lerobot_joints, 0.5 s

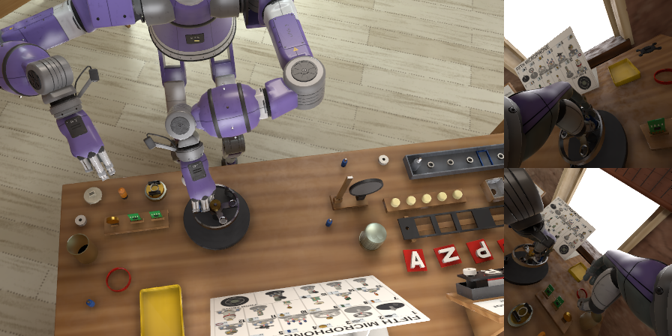R joints 69 76 -20 132 72 -70 30, 468 -245 243, 20 7 -98, 92 33 21, 36, tips 15 21 124, 24 72 125, 6 72 125, -10 40 66. L joints 119 12 -98 100 49 -91 107, 537 -50 118, 8 -2 -100, -96 -26 -7, 3, tips 14 -39 124, 25 -59 126, 6 -54 124, -10 -44 56. Torso joints 402. Base. Camera 988 -13 1147, -45 10 -89, 16 99 3
{"right_j1.pos": 68.6, "right_j2.pos": 75.8, "right_j3.pos": -19.6, "right_j4.pos": 132.0, "right_j5.pos": 71.8, "right_j6.pos": -70.0, "right_j7.pos": 30.1, "right_grip.pos": 37, "right_thumb_x.pos": 15.2, "right_thumb_y.pos": 21.2, "right_thumb_z.pos": 124.1, "right_index_x.pos": 23.6, "right_index_y.pos": 72.2, "right_index_z.pos": 125.4, "right_middle_x.pos": 6.0, "right_middle_y.pos": 72.1, "right_middle_z.pos": 125.3, "right_ring_x.pos": -9.7, "right_ring_y.pos": 39.9, "right_ring_z.pos": 66.1, "left_j1.pos": 119.4, "left_j2.pos": 11.6, "left_j3.pos": -98.0, "left_j4.pos": 100.5, "left_j5.pos": 49.4, "left_j6.pos": -91.0, "left_j7.pos": 106.9, "left_grip.pos": 3, "left_thumb_x.pos": 14.4, "left_thumb_y.pos": -38.7, "left_thumb_z.pos": 124.1, "left_index_x.pos": 24.9, "left_index_y.pos": -58.9, "left_index_z.pos": 125.9, "left_middle_x.pos": 5.6, "left_middle_y.pos": -54.5, "left_middle_z.pos": 124.5, "left_ring_x.pos": -10.0, "left_ring_y.pos": -43.5, "left_ring_z.pos": 55.9, "t1.pos": 401.6, "forward.pos": 0.0, "left.pos": 0.0, "turn_left.pos": 0.0}

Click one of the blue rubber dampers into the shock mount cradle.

{"right_j1.pos": 68.7, "right_j2.pos": 75.8, "right_j3.pos": -19.6, "right_j4.pos": 132.0, "right_j5.pos": 71.8, "right_j6.pos": -70.0, "right_j7.pos": 30.0, "right_grip.pos": 38, "right_thumb_x.pos": 15.2, "right_thumb_y.pos": 20.9, "right_thumb_z.pos": 124.2, "right_index_x.pos": 23.6, "right_index_y.pos": 71.9, "right_index_z.pos": 125.5, "right_middle_x.pos": 6.0, "right_middle_y.pos": 72.3, "right_middle_z.pos": 125.3, "right_ring_x.pos": -9.7, "right_ring_y.pos": 39.9, "right_ring_z.pos": 65.4, "left_j1.pos": 117.9, "left_j2.pos": 11.6, "left_j3.pos": -98.9, "left_j4.pos": 100.5, "left_j5.pos": 47.3, "left_j6.pos": -90.2, "left_j7.pos": 107.9, "left_grip.pos": 0, "left_thumb_x.pos": 17.5, "left_thumb_y.pos": -50.1, "left_thumb_z.pos": 120.1, "left_index_x.pos": 22.0, "left_index_y.pos": -48.3, "left_index_z.pos": 121.9, "left_middle_x.pos": 5.7, "left_middle_y.pos": -52.3, "left_middle_z.pos": 123.6, "left_ring_x.pos": -9.9, "left_ring_y.pos": -43.6, "left_ring_z.pos": 55.9, "t1.pos": 401.6, "forward.pos": 0.0, "left.pos": 0.0, "turn_left.pos": 0.0}
